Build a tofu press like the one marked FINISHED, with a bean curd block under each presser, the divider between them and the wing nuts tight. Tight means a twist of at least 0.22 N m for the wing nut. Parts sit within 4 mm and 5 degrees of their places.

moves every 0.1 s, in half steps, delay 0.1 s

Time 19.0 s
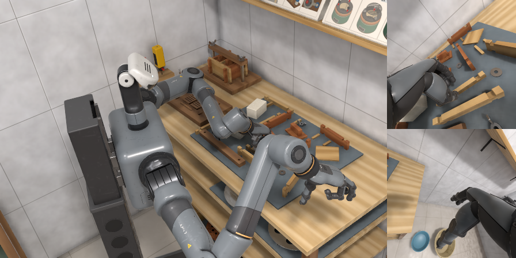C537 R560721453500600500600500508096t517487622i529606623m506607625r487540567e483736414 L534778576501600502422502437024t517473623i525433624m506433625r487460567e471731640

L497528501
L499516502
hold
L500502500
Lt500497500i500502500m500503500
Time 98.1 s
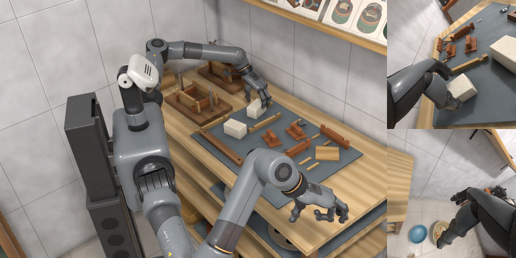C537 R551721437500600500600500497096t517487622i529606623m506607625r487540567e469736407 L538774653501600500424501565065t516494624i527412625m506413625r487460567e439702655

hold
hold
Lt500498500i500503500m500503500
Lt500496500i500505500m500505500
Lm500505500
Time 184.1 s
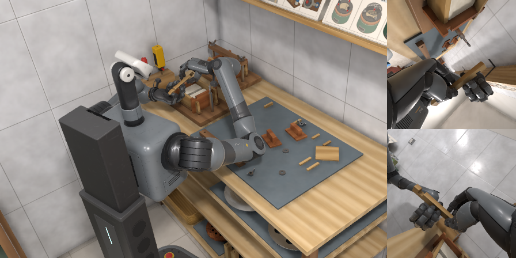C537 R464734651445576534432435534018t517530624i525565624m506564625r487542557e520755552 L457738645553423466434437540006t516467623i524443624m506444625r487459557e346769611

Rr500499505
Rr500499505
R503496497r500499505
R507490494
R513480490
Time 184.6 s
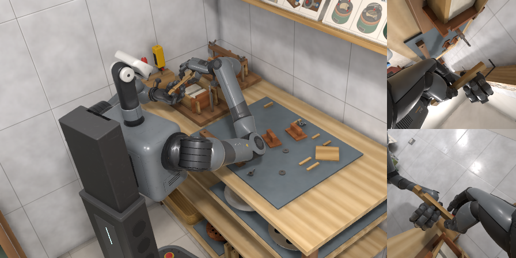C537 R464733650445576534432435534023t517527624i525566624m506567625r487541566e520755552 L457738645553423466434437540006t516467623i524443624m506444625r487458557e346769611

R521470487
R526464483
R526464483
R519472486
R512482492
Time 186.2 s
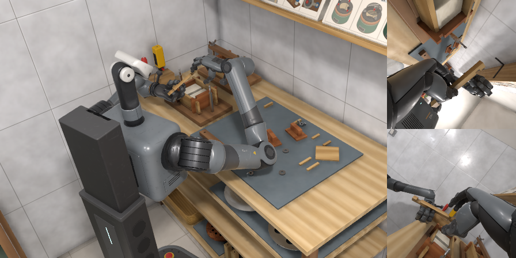C537 R482727640450577540444436553058t517509624i527584625m506584625r487540566e528756541 L457739648551433446436428529006t517467623i524443624m506445625r486457557e352770616

R581528444484552508500t500482498i502516499m500518499 L504504528554516500500
R580528446484552508500i501511499 L504502528554516500500
R578530445484552508500i501506499 L504502528554516500500
R578530445484552508500m500502500 L505500526554516500500e524452547
R580530446484554508500 L504502523553516502500
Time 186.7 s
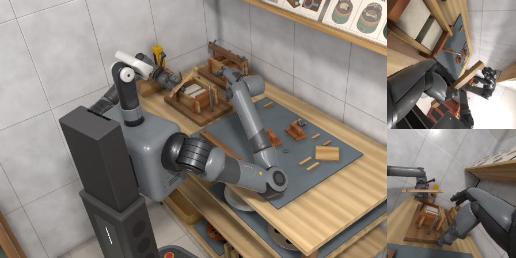C537 R504735626466581548483444581096t517489622i529605624m506605624r487540566e533763514 L458741655541470414439420499006t517467623i524443624m506445625r486457557e361761631

R582530447482554508500 L504502523555514503500t501481494
R582530447482552508500 L504502523554514500500
R581530449482552508500 L504500523554516500500
R581530449481554510500 L504500521554516500500
R581530449482554508500 L505502519554516500500
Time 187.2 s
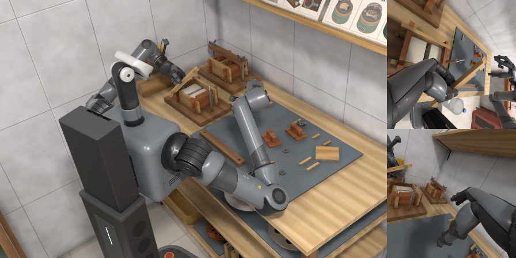C537 R527744612484587547531459586096t517489622i529605624m506605624r487540566e531766496 L458743661527519406438428468006t517467624i524443624m506445625r486457557e367750640

R581530449482554508500 L505502519554516500500
R583530450482554508500 L505502519554514500500
R585532450482554508500 L504502517554514500500
R585532450481554510500 L502502516556516501500
R583530450481554510500 L504504517556516501500
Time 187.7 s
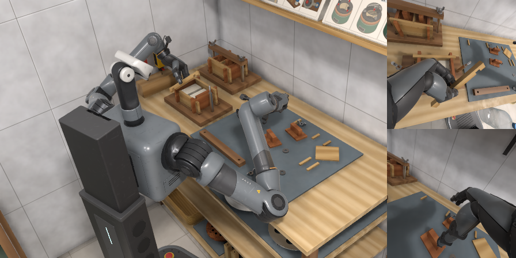C537 R550752598498593537573476564096t517489622i529605624m506605624r487540566e529765490 L459746667513564424433450446006t517467624i524443624m506445625r486457557e369744643

R583530450480554507500 L504504517554516500500
R585530450480554507500 L503506514554516500500
R585532450481554510500 L503506514554516500500
R585532450481554510500 L503506514554516500500e485502494
R585532450481554510500 L503508514551514501500e486508492
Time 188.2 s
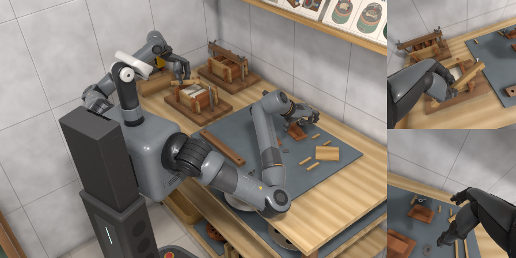C537 R573760584505598520597490523096t517489622i529605624m506605624r487540566e532763491 L459748673503594465424479438006t517467624i524443624m506445625r486457557e365740643

R582532451482552508500 L502516512548514500500e479506489
R576536455482550508500 L503522510543514500500
R563536461484542507500 L500530506532510500500t500481493m500511493
R545538473490530504500 L500534504520506499500
R526530485493516501500e504496506 L499528502509502499500
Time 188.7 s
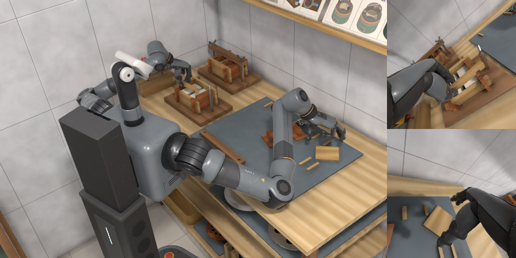C537 R594769572503600503598498480096t517489622i529605624m506605624r487540566e536759498 L460754677500600503418502443006t517467624i524443624m506445624r486457557e360742640

R511522494497506501500e503496499 L500522500
L500512500
R500504500
R500502500
hold
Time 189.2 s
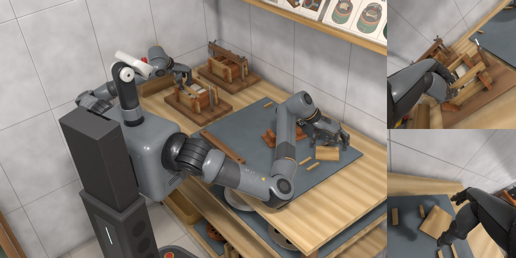C537 R596773571503600501597498475096t517489622i529605624m506605624r487540566e536759499 L460758678500600505417503444006t516467623i524443624m506445624r486457557e358744639

hold
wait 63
L499502502
L499504502497502501500
L497506501495504502500
L499508502495504502500
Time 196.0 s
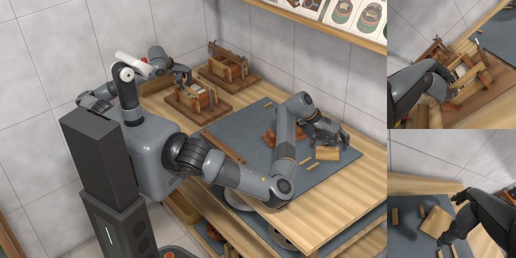C537 R596774571502600501597498475096t517489622i529605624m506605624r487540566e536759499 L460759678500600504417502445006t516467623i524443624m506445624r486457557e358744639

L499512502496504500500
L499516502496504500500
L499520502
L498520499
L498518499
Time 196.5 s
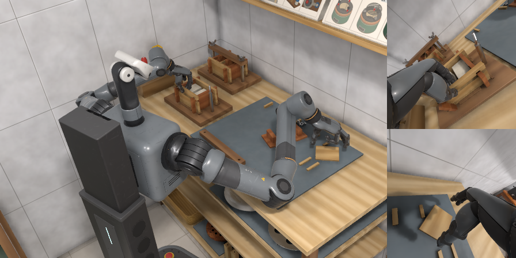C537 R596774571502600501597498475096t517489622i529605624m506605624r487540566e536759499 L459763678499600500415499447006t516467623i524443624m506445624r486457557e359745638

L500512500
L500506500
L500504500
hold
hold
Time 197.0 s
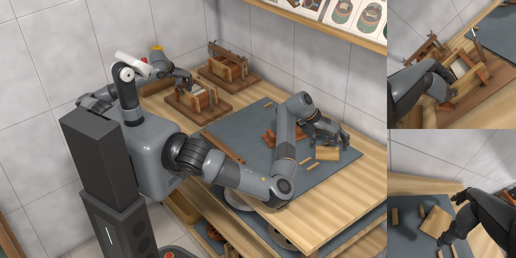C537 R596774571502600501597498475096t517489622i529605624m506605624r487540566e536759499 L459765678499600500415499447006t516467623i524443624m506444624r486457557e358746638

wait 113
R499506502
R498516504497502501500
R498530506
R497538507499502502500
R498544506 Lt500481493m500511495
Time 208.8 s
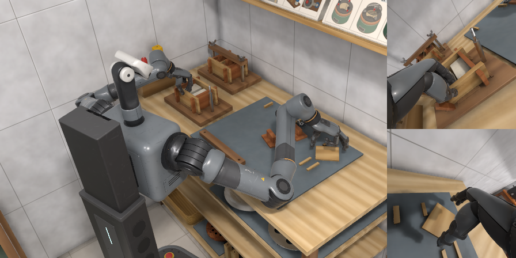C537 R596778571502600500597498474096t517489622i529605624m506605624r487540566e535760499 L459765678499600500415499447006t516467623i524443624m506445624r486457557e358746638

R498542506
R498534504
R500524500
R501514498
R498510499
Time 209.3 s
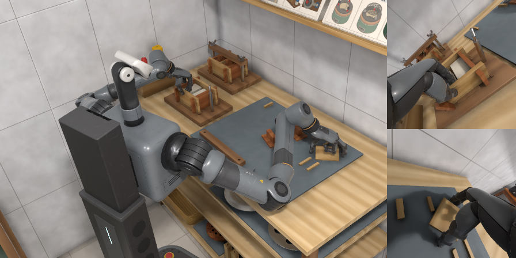C537 R595786572502600500596498474096t517489622i529605624m506605624r487540566e533763499 L459765678499600500415499447006t516467623i524443624m506444624r486457557e358746638

R500510500499500502500
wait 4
Rm500500501
hold
Rt500501499
Rt501502500m500501501
Rt501504501
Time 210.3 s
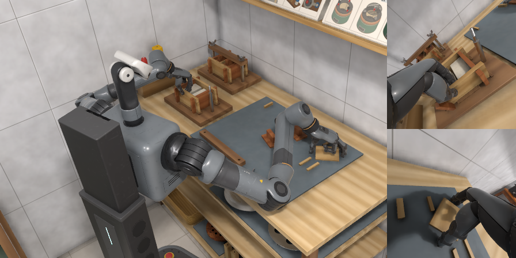C537 R595786572502600500596498474096t517488622i529605624m506605625r487540566e533763500 L459765678499600500415499447006t516466623i524443624m506444624r486457557e358746638

R501508498t500514504i500497501m500497500
Rt500514503i500495501m500496500
Rt500512502
Rt500509501i500495500m500495500
Rt500508501i500496500m500495500
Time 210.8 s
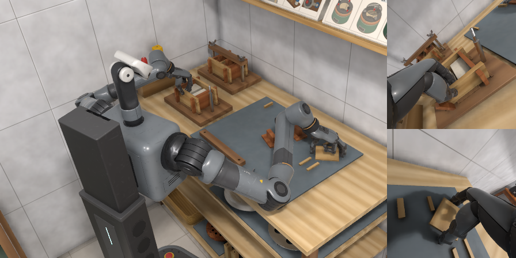C537 R595786573501600500596499474092t517493623i528600625m506604625r487540566e533763500 L459765678499600500415499447006t516466623i524443624m506444624r486457557e358746638

Rt500508501i500495500m500495500
Rt500509501i500495500m500494500
Rt500504501i500501500m500494501
Ri500501500m500494501
Rm500494500
